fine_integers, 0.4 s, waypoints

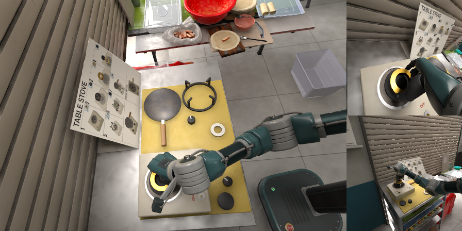R 734 -199 971, 14 16 -98, 61 -79 -4, 49, tips 14 1 124, 14 86 125, 6 45 63, -10 42 56, -22 42 51. Base. Camera 638 -76 1622, 1 -47 -88, -97 19 -12
73415,-19855,97129,-28670,-9681,-2853,4936,1437,112,12448,1444,8579,12548,634,4517,6270,-996,4240,5573,-2198,4223,5073,0,0,0

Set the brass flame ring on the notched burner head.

73390,-19895,95863,-28645,-9682,-2956,3434,1654,2690,12350,1678,6019,12249,636,4519,6262,-1047,4191,5646,-2144,4175,5097,7,-4,0
